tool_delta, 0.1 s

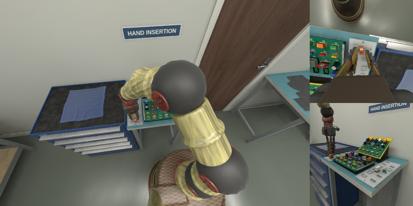R -147 754 374, 0 100 -1, -94 -1 -34, 27. Camera 820, 0 83 55, 100 0 0

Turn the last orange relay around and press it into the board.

R500500500
